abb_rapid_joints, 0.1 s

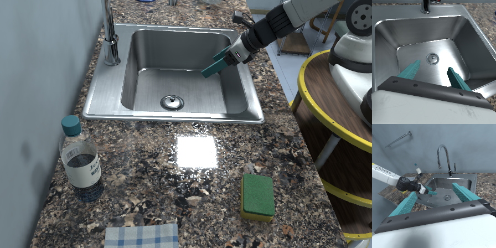R joints 58 -17 -7 137 64 83 57, 381 -268 1216, 76 56 -33, 56 -82 -9, 110. L joints 15 31 40 129 55 -21 104, 597 -38 956, 57 -30 -76, -47 -88 0, 83. Camera 750 747 1486, -8 -70 -71, -100 4 8
T_ROB_R: MoveAbsJ [57.5,-17.2,-6.7,137.0,63.6,82.8,57.5], vmax, fine, tool0;
T_ROB_R: g_MoveTo 110.0;
T_ROB_L: MoveAbsJ [15.4,30.9,40.2,129.5,54.6,-21.4,104.5], vmax, fine, tool0;
T_ROB_L: g_MoveTo 83.4;

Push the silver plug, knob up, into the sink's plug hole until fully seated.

Stop;
